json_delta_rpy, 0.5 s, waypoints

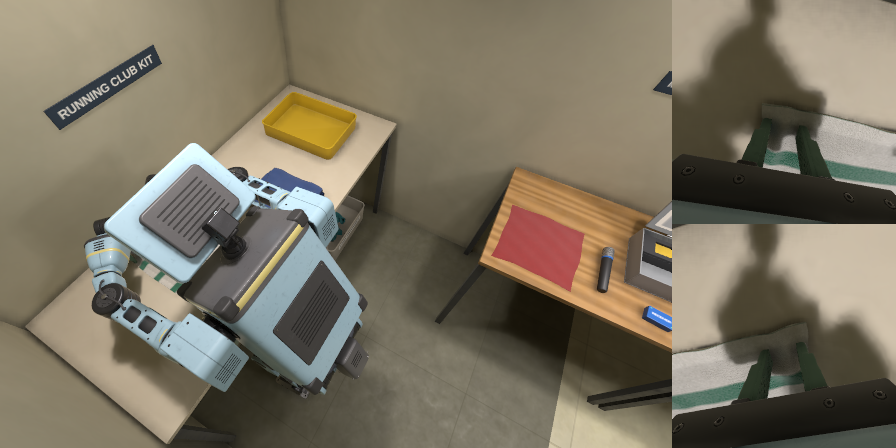R 662 -109 20, 0 -1 -100, 0 -100 1, 32. L 662 104 18, 0 1 -100, 1 -100 -1, 32. Base. Camera -339 253 1204, 28 -48 -83, -86 -51 0

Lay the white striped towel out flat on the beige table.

{"right": {"position": {"x": -0.2, "y": -10.8, "z": -3.4}, "rotation": {"roll": 0.0, "pitch": -0.2, "yaw": 0.4}, "grip": 0.42}, "left": {"position": {"x": 0.4, "y": 10.6, "z": -2.0}, "rotation": {"roll": 0.1, "pitch": -0.2, "yaw": -0.2}, "grip": 0.42}, "base": {"forward": -0.1, "left": 0.0, "turn_left": 0.0}}
